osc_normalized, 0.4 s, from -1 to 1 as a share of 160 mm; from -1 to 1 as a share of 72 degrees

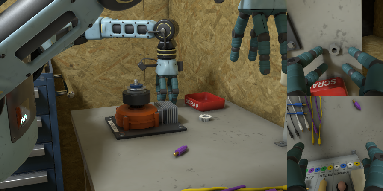R 545 -61 217, 0 0 -100, 0 100 0, 112, tips 19 -66 131, 19 66 131, -19 66 131, -19 -66 131. L 461 389 22, 0 -1 -100, 0 100 -1, 46, tips 18 32 131, 19 -31 131, -19 -22 130, -19 22 130. Base. Camera 279 -624 313, 10 96 -26, 99 -11 -2

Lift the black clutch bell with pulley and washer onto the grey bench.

[0.000, 0.000, 0.000, 0.000, 0.000, 0.000, -1.00, 0.000, 0.000, 0.000, 0.000, 0.000, 0.000, 0.000, 0.000, 0.000, 0.000, 0.000, 0.000, 0.001, -0.134, 0.525, -0.001, -0.002, -0.014, -0.48, 0.000, -0.006, 0.010, 0.000, -0.020, 0.001, 0.000, -0.041, 0.003, 0.000, 0.042, 0.003, 0.000, 0.000, 0.000]
